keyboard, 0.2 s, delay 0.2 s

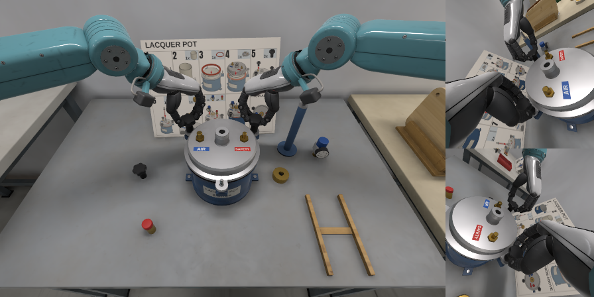R 83 335 379, 1 100 0, -86 1 51, 26, tips 15 26 124, 24 67 125, 4 68 125. L -85 335 379, -1 100 0, -77 -1 -64, 27, tips 17 -25 124, 20 -67 125, 4 -66 125. Base. Head 0 50. Camera 1279, 0 77 64, 100 0 0

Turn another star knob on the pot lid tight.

R> e19 x15 L> a1 e18 x15 index 0 -1 1
